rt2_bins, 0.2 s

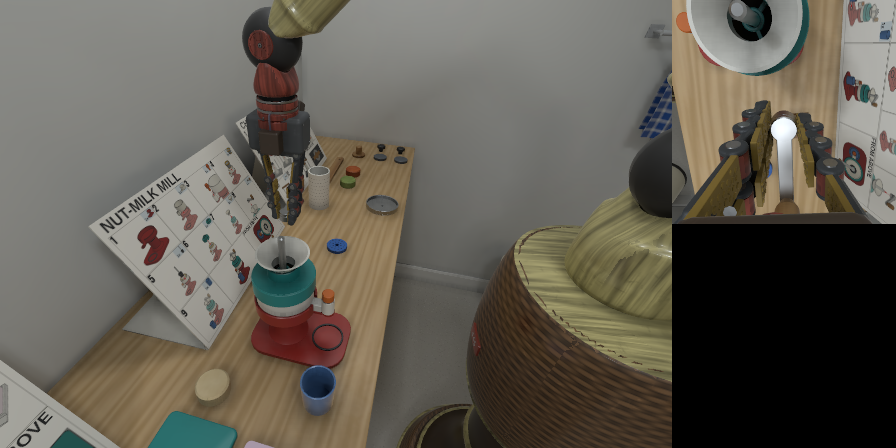R 593 -52 237, 0 -1 -100, 100 -4 0, 22. Base. Camera 412 451 574, 13 -81 -57, -98 -18 3

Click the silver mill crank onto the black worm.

0 122 153 152 128 128 126 236 128 128 128
